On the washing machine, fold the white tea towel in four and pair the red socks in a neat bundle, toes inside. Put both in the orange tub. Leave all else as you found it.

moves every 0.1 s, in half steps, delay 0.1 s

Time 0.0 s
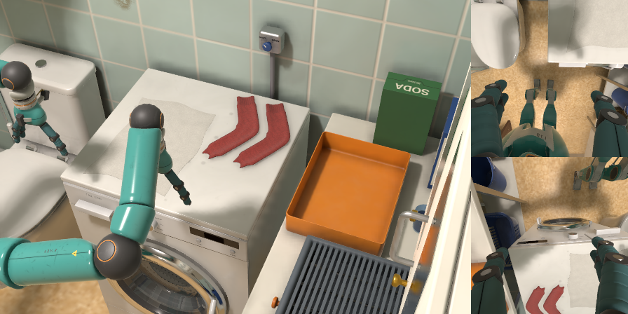C547 R449785488500600500409500540126t500425646i512574647m488574647e439755419 L362795539500600500592500460126t500575645i512426647m488426647e292749559

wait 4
R500502498500502500500
R500502498500504500500
R500502496502504500500
R500502496502504500500
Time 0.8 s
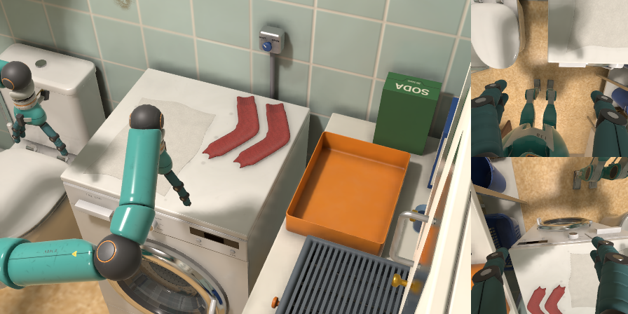C547 R449785488500600501409500542126t500425646i512574647m488574647e439755418 L362795540500600500592500460126t500575645i512426647m488426647e292749559

R498502496500504500500
R498504498500506500500
R498504498502506502500e504510498
R498506496502506502500e504514496
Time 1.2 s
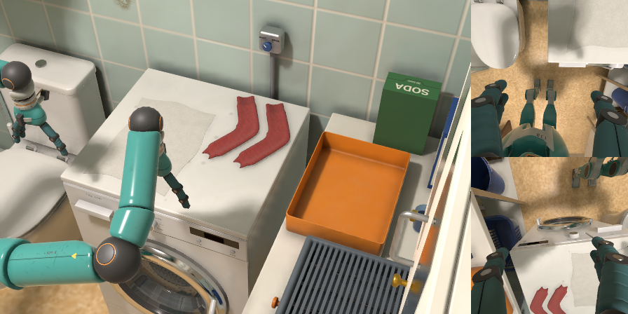C547 R449786487500600501411499546126t500425646i512574647m488574647e439755417 L362795540500600500592500460126t500575645i512426647m488426647e292749559

R498506496502506502500e504512496
R496508498500508502500e502510496
R494508500502508502500e504512500
R494510500502508502500e504514498
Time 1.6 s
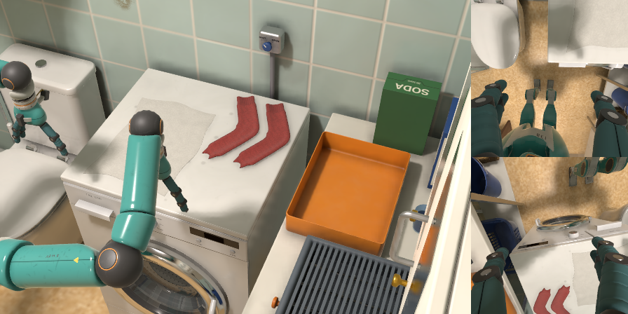C547 R448787487499600503414498550126t500425646i512574647m488574647e440758417 L362795539500600500592500460126t500575645i512426647m488426647e292749559

R494510500502508502500e504514498
R492514503502508504500e504516500
R490512505502506504500e506520502
R488514507502506506500e506518504
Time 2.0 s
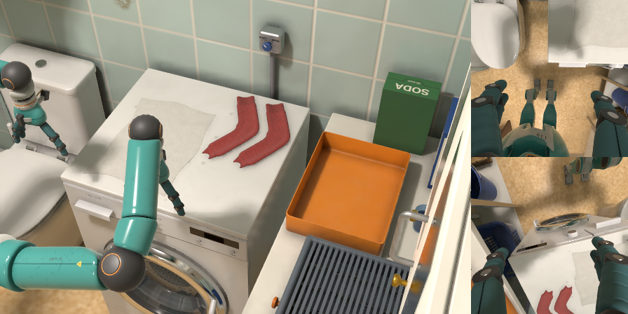C547 R447790487497600505417495555126t500425646i512574647m488574647e440761416 L362795539500600500592500460126t500575645i512426647m488426647e292749559

R487514511502506506500e506518506
R485516511500506506500e507518508
R483514513500506504500e507518512
R481514517502504504500e507518514
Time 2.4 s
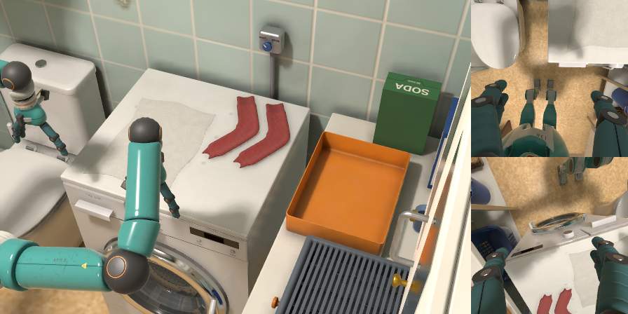C547 R444793489493600506419491559126t500425646i512574647m488574647e442765417 L362795540500600500592500460126t500575645i512426647m488426647e292749559

R479516520502504506500e507520514
R477514522500504506500e510522521
R475512522500502506500e510520523
R472508524e508514524
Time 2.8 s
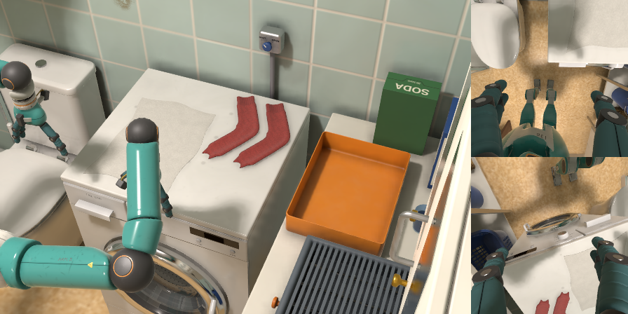C547 R439796493490599507422488561126t500425646i512574647m488574647e444769421 L362795539500600500592500460126t500575645i512426647m488426647e292749559

R470510526500500504500e506510524
R470508526e506510530
R468504526500500502500e506508534
R466502526498498502500e506504534
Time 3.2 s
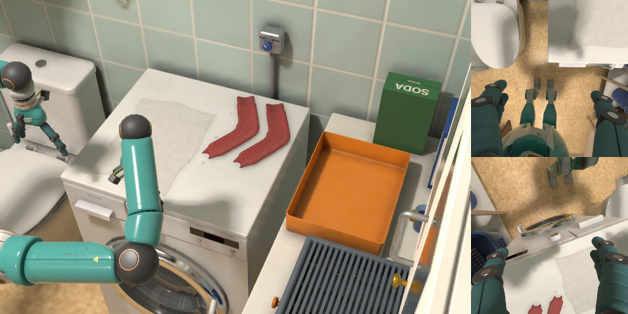C547 R432798499488599507422486561126t500425646i512574647m488574647e445772426 L362795539500600500592500460126t500575645i512426647m488426647e292750559

R466502526
R466500526500498500500e504502532
R466500524498496500500e502498534 Le498498500
R468496522e500492534
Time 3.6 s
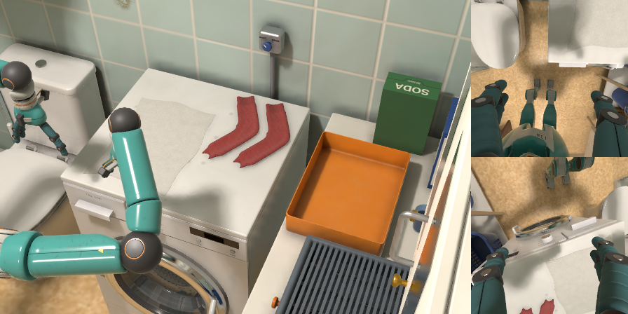C547 R425798504487599505421487560126t500425646i512574647m488574647e446772434 L362795540500600500592500460126t500575645i512426647m488426647e292749559

R467496520498498498500e500492530 Le500500500
R467494518500498496500e498488530
R469494516498496496500e498486528
R473494514498496496500e498486526
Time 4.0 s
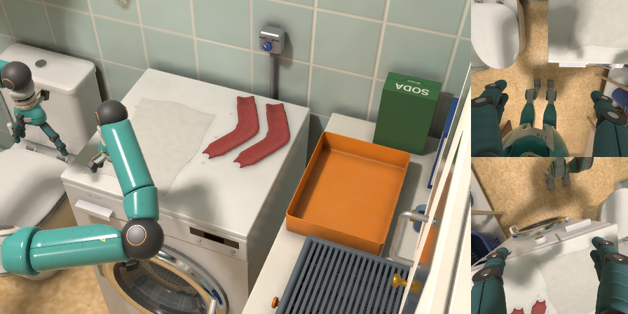C547 R418797508489599503420489559126t500425646i512574647m488574647e446770441 L362795539499600500592500460126t500575645i512426647m488426647e292749559

R475492514500498494500e496484524
R475494512500498494500e497486520
R476492508498498496500e496484522
R480490507498500496500e495482520
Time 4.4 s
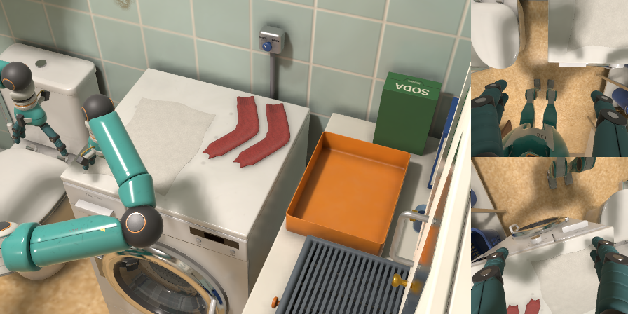C547 R412796511493600502418493557126t500425646i512574647m488574647e446767447 L362795539500600500592500460126t500575645i512426647m488426647e292749559

R482494507500500494500e495480516
R484494505500498494500e497482510
R486494503500498496500e495484512
R488496503498500496500e497490512
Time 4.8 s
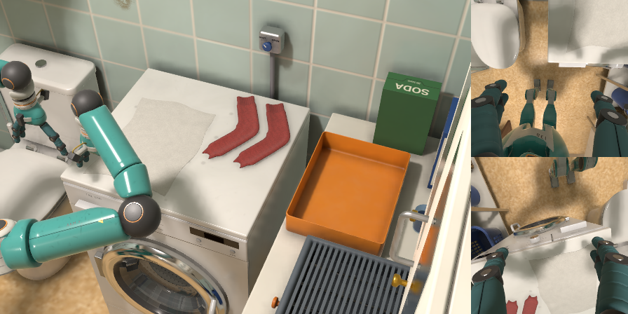C547 R409794512497600501417497556126t500425646i512574647m488574647e445762451 L362795540500600500592500460126t500575645i512426647m488426647e292749559

R490496503500500496500e497490510
R492496503e496490506
R494498502500500498500e498490502
R496498500e498494504
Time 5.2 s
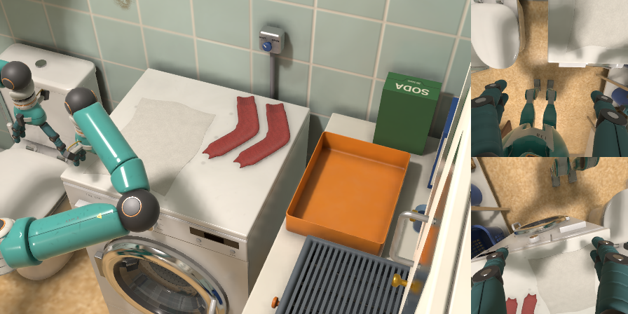C547 R407794513500600500417499556126t500425646i512574647m488574647e444761453 L362795539500600500592500460126t500575645i512426647m488426647e292749559

hold
hold
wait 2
B500499500
B502496500
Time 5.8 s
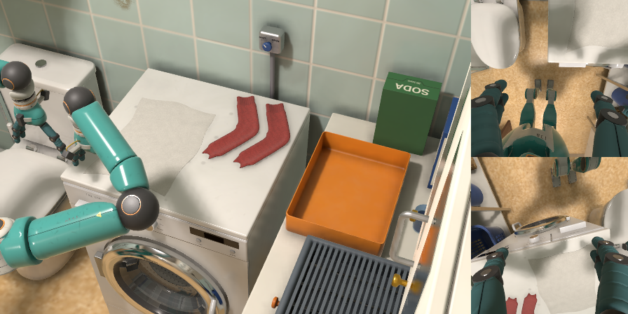C547 R406793513500600500417500556126t500425646i512574647m488574647e444760453 L362795539500600500592500460126t500575645i512426647m488426647e292749559

B504492501
B505488501
B506484501
B508480502
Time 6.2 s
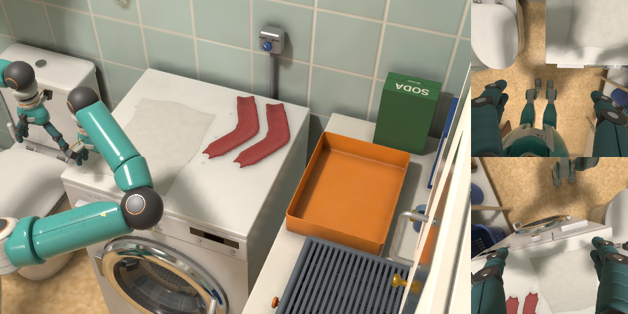C547 R410793513500600500417500556126t500425646i512574647m488574647e447760453 L365795540500600500592500460126t500575645i512426647m488426647e295749559

B510476502
B512473502
B513470503
B514468503
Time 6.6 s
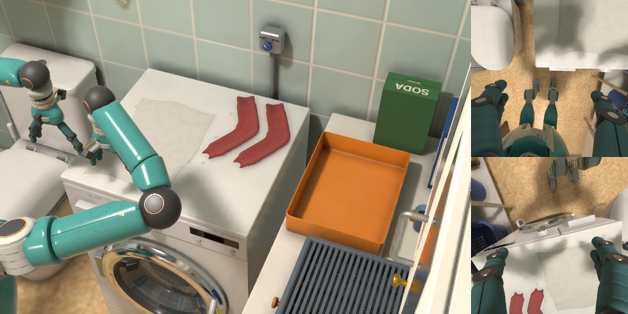C547 R420793513500600500417500556126t500425646i512574647m488574647e458760454 L376795540500600500592500460126t500575645i512426647m488426647e305749558

B514466503
B515465503
B516463503
B516461503
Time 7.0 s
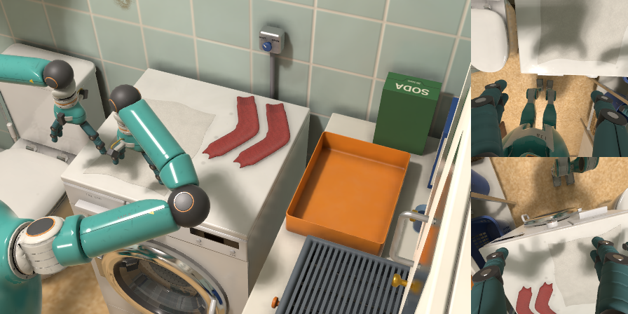C547 R437793514500600500416500555126t500425646i512574647m488574647e478760455 L392795540500600500592500461126t500575645i512426647m488426647e323749558

B516461503
B517462503
B516463503
B515464503
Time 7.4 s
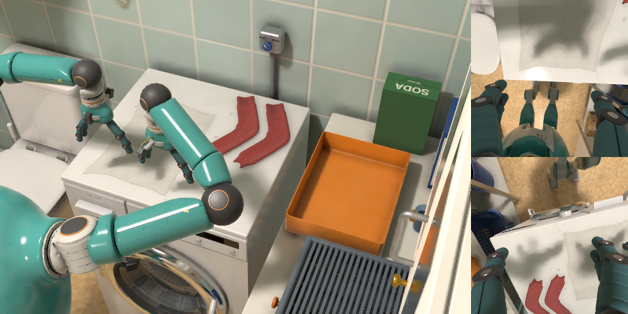C547 R455793515500600500416500554126t500425646i512574647m488574647e496760457 L410795541500600500593500462126t500575645i512426647m488426647e341748558

B515465503
B514467503
B513469503
B512472503
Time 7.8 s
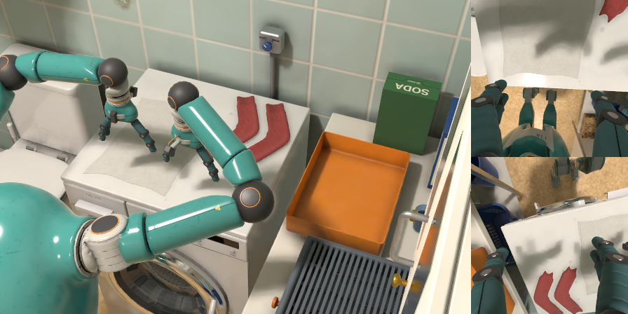C547 R469793516500600500416500554126t500425646i512574647m488574647e508760458 L424795541500600500593500463126t500575645i512426647m488426647e352748558

B511475502
B509478502
B507482501
B506486501
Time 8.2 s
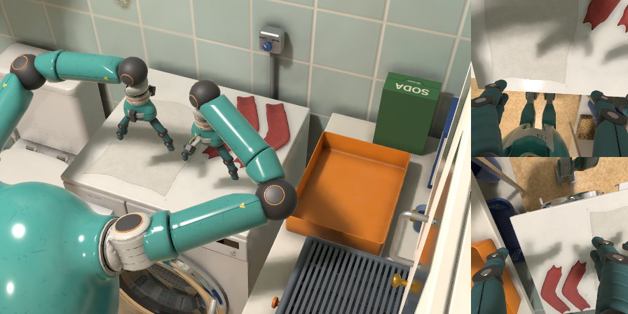C547 R480793517500600500415500553126t500425646i512574647m488574647e520760459 L435795542500600500593500464126t500575645i512426647m488426647e363749558

B504491501
B502495501
hold
hold
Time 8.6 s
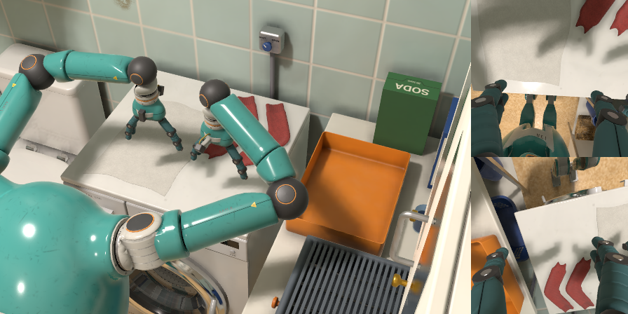C547 R485793517500600500415500553126t500425646i512574647m488574647e525760459 L440795542500600500593500464126t500575645i512426647m488426647e368749558

hold
hold
hold
R491506515500510500500t500506500i500494500m500494500 L493506513500512500500t500493500i500507500m500507500
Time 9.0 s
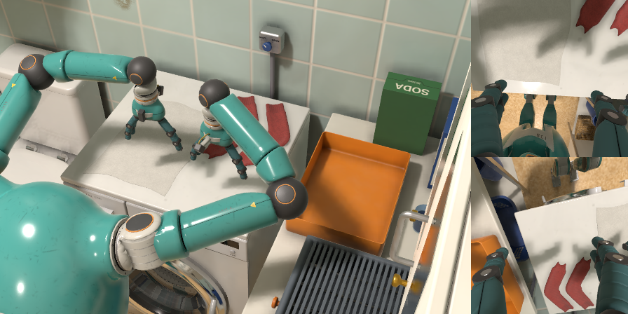C547 R485793517500600500415500553126t500425646i512574647m488574647e525760459 L439795542500600500593500464126t500575645i512426647m488426647e368749558

R482514529500524500500t500512500i500488500m500488500 L482514527500526500500t500488500i500512500m500512500
R471524548500536500500t500511500i500489500m500489500 L471522544500542500500t500489500i500511500m500511500
R464530561500546500500t500509499i500490499m500490499 L466526553500552500500t500491500i500511500m500511500
R459534569500554500500t500507500i500489500m500489500 L462530561500560500500t500493500i500511500m500511500
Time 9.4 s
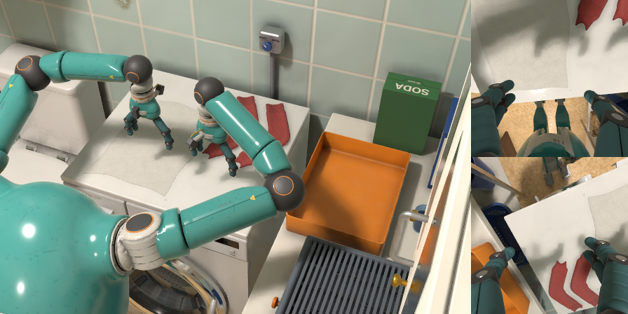C547 R479798527500600500431500572105t500438646i512560647m488560647e522763471 L434799550500600500579500439105t500562646i512440647m488440647e361753562

R457534573500556500500t500506500i500489500m500489500 L458532563500564500500t500494500i500511500m500511500
R457536573502556498500t500506500i500488500m500488500 L457534565500566500500t500494500i500511500m500511500
R457536573502556498500t500507500i500489500m500489500 L459532565502564500500t500494500i500511500m500511500
R457536573502558500500t500507500i500489500m500489500 L458532563502564500500t500493500i500511500m500511500
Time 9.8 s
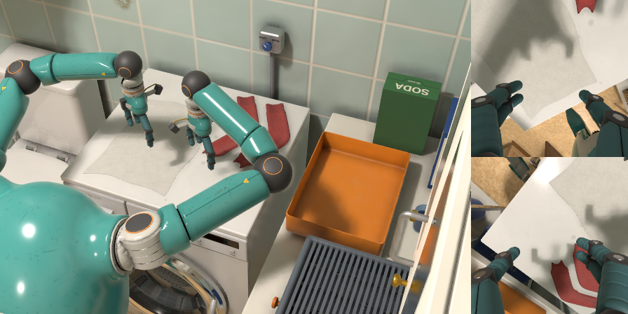C547 R471804540500600500461500592086t500445646i512548647m488548647e518766483 L426806562500600500548500412086t500555646i512452647m488452647e354758565

R457536573502558500500t500508500i500488500m500488500e458510563 L458532563500566500500t500492500i500511500m500511500
R457534571502556500500t500509500i500490500m500490500e454510561 L459532565500564500500t500491500i500510500m500510500
R457534571502556500500t500509500i500495500m500495500e452510558 L459532565500564500500t500491500i500505500m500505500
R461534567500552500500t500509500i500497500m500497500 L462530559502562500500t500491500i500504500m500504500
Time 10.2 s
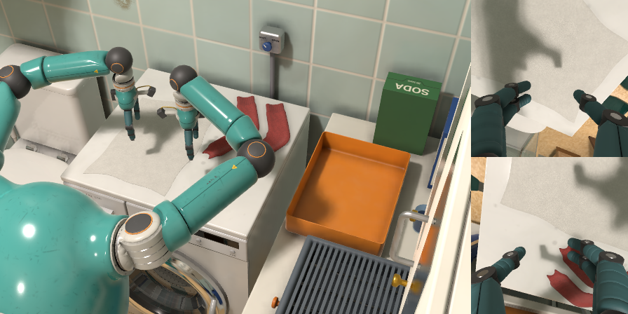C547 R462812556500600500503500600063t500455646i512535647m488535647e508769497 L417812576500600500502500400064t500546646i512464647m488464647e345765568

R466530561502546500500t500510500 L467526550502554500500t500491500
R473524546502536500500t500506499i500492499m500492499 L475520540500542500500t500497499i500505499m500505499
R482514529502524500500t500503500i500499500m500499500 L484512527500528500500t500488498i500511498m500511498
R491506515500512500500t500502500 L491506513502514500500t500497499i500502499m500502499
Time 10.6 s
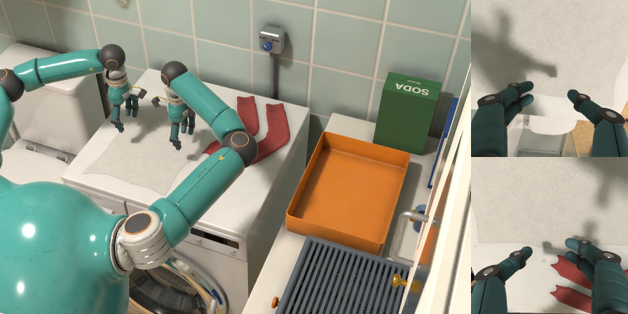C547 R455818568500600500534500594049t500465645i512531646m488531646e498771507 L410818586500600500467500406051t500537646i512469646m488469646e339768569

Rt500501500 Lt500499500i500497500m500497500
L500500500i500494501m500494501
hold
R500502500 L502504502
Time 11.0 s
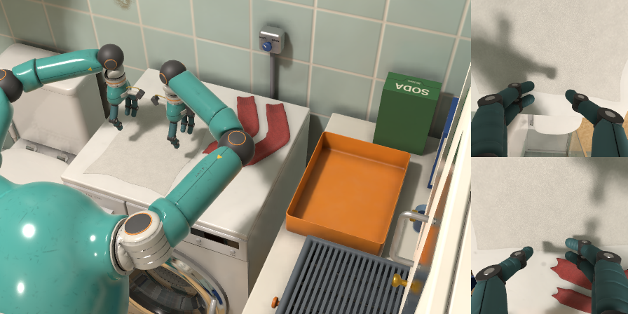C547 R454818569500600499537500593049t500466645i512533647m488533647e497772509 L410818587500600500463500407049t500534645i512468646m488468646e338769569

R500514502502500500500 L503516508
R500530504 L503530514498500502500
R500538504 L505538518
R500540506 L505540518
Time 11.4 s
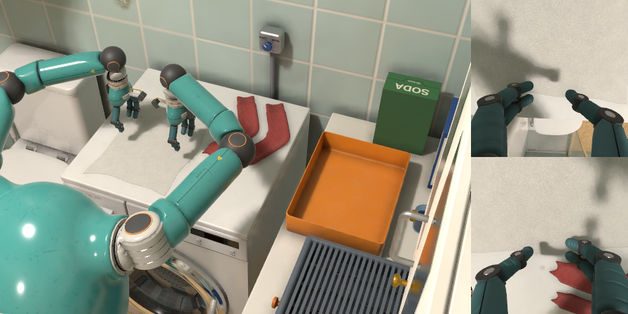C547 R454822570500600500537500593050t500466645i512533647m488533647e497773509 L410822589499600500463499407050t500534645i512467647m488467647e339770569

R500534504 L503536514
R500528502 L503528508
R500524500 L502524502
R500522500 L500522500
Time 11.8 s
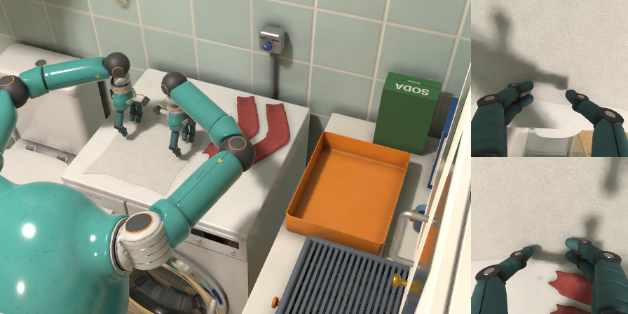C547 R454829570500600500537500593050t500466645i512533647m488533647e497777509 L411829592499600500463499407050t500534645i512467647m488467647e340774569

R500514500
L500504500
Ri500501500m500501500
hold
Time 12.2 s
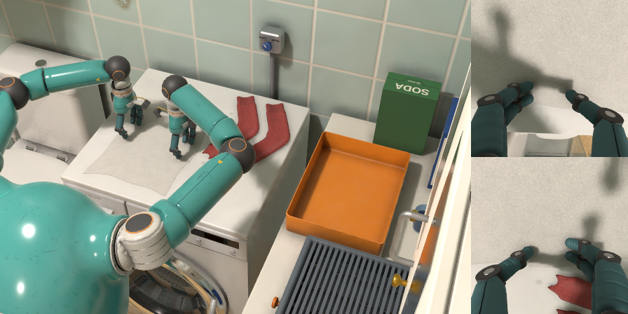C547 R454831570500600501537499593049t500466645i512532647m488532647e497779509 L411832592499600500463499407050t500534645i512467647m488467647e340776569

hold
L500502502
L500504502
Ri500502500m500502500 L500506500
hold
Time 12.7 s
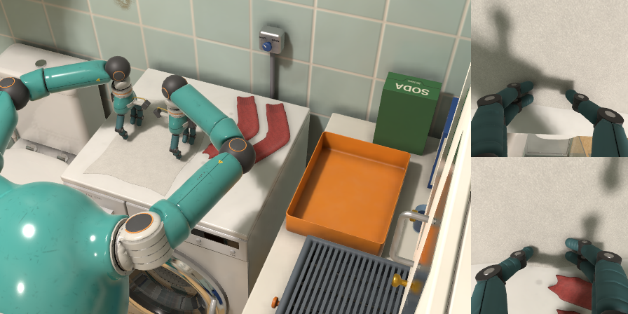C547 R454831570500600501537499593049t500466645i512532646m488532646e497779509 L411832592499600500463500407050t500534645i512467647m488467647e340776569

hold
L500504500
L500508500
Rm500502501
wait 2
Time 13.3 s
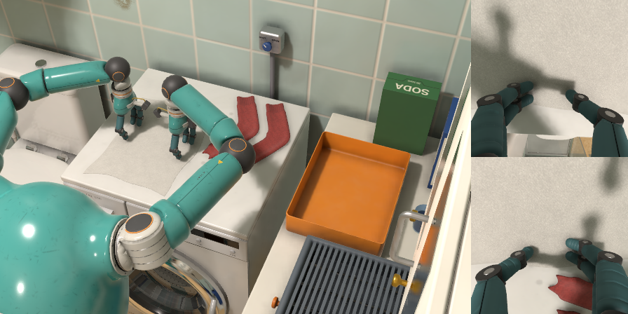C547 R454831570500600501537499593050t500466645i512533646m488533646e497779509 L411833592500600500463500407050t500534645i512467646m488467646e340776569

R500506502t500505500i500496500m500496500 L500508500t500495500i500505500m500505500
R500508502m500495500 L500510500
R500508500t500505500i500496500
Rt500505500i500496500m500496500 Lt500495500i500505500m500504500
Rt500505500i500496500m500496500 Li500505500m500504500
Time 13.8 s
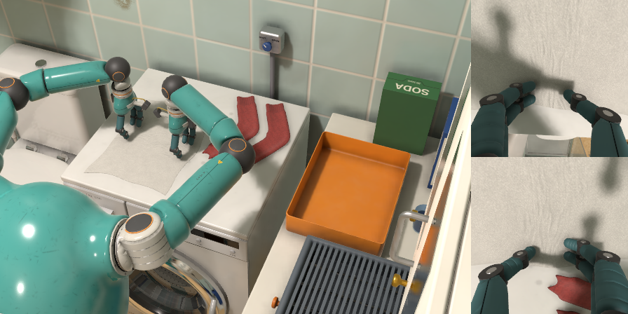C547 R454831570500600501537499593042t500471645i512529646m488529646e497779509 L411833592500600500463500407041t500530645i512471646m488471646e340776569

Rt500505500i500496500m500496500 Lt500496500m500504500
Rt500505500i500496500m500496500 Lt500496500i500505500m500504500
Rt500505500i500496500m500496500 Lt500496500m500504500
Rt500505500i500496501m500496501 Lt500496500i500504500m500504500
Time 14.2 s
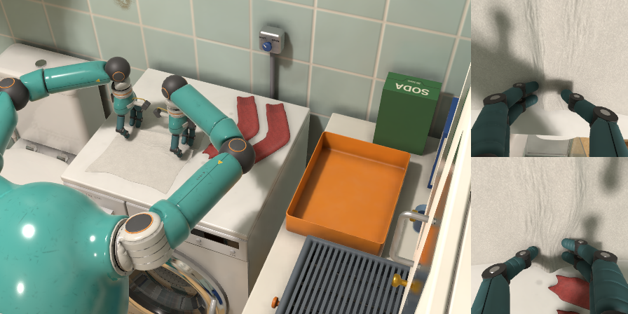C547 R454831570500600501537499593035t500474646i512526646m488526646e497779509 L411833592500600500463500407034t500526645i512476646m488475646e340776569

Rt500505500i500496501m500496501 Lt500496500i500504500m500504500
Rt500506500i500495500m500496500 Lt500496500i500504500
Rt500506500i500494500m500495500 Lt500496501i500504501m500504501
Rt500506500i500494500m500495500 Lt500496501i500504501
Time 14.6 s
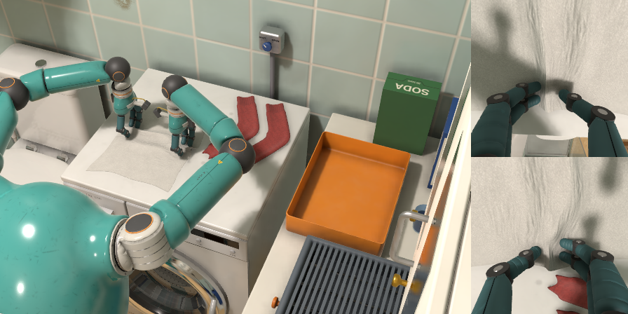C547 R454831571500600501537499593026t500479646i512523647m488522647e497779509 L411833592500600500463500407026t500523645i512480646m488479646e340776569

Rt500506500i500495500m500495500 Lt500495500i500504500m500504500
Rt500506500i500494500m500495500 L500512502t500494500i500505500m500505500
Rt500506500m500495500 Lt500494500i500505500m500505500
R502510502500500500500t500506499i500495500m500495500 Lt500495500i500505500m500504500
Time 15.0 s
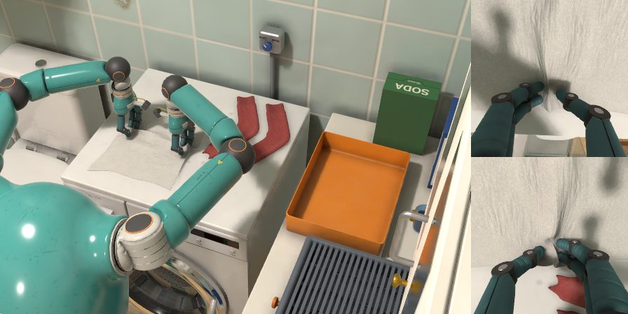C547 R454831570500600501537499593015t500485646i512518647m488516647e497779509 L411833592500600500463500407016t500518646i512485646m488484646e340776569

Rt500506499i500494500m500495500 Lt500495500i500505500m500504500
Rt500506500m500495500 Lt500495500i500505500m500504500
Rt500505500i500494500m500495500 L498512502t500495500i500505500m500504500
Rt500505500i500495500m500495500 Lt500501500i500505500m500504500
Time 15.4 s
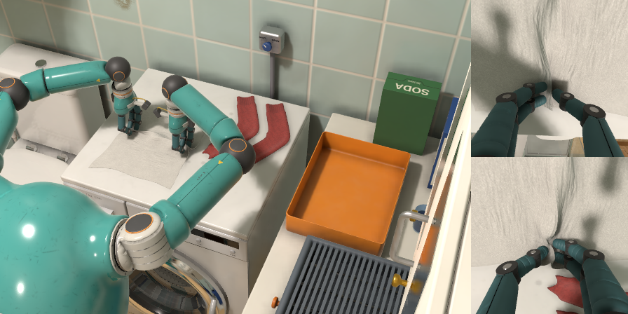C547 R454831571500600501537499593004t500490646i512513647m488511647e497779509 L411833592500600500463500407006t500512645i512489647m488489646e340776569

Rt500506500i500494500m500495500 Lt500501500i500501500m500504501
R502512500t500507500i500494500m500494500 Lm500505500
Rt500505499i500493499m500494500 Lm500505500
Rt500502498i500497499m500493499 Lm500505500
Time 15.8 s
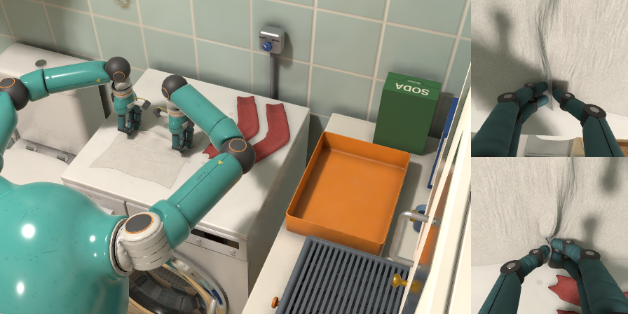C547 R454831570500600501537499593000t500492647i512510648m488508648e497779509 L411832592500600500463500407005t500513646i512490647m488492647e340776569

Rt500511495i500491496m500492496 Lt500499500i500502500m500501500
Rt500523488i500483492m500484492 Lt500486494i500511495m500509495
Rt500533480i500475487m500477487 Lt500475487i500519491m500518490
Rt500535477i500473485m500474485 Lt500470482i500524487m500523487
